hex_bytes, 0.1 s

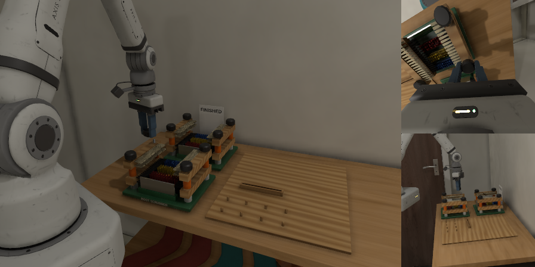R -170 338 853, 0 100 1, -75 0 67, 30. Camera 491, -1 38 93, 100 2 0

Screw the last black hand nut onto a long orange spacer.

7DF7FD809800800800FFF
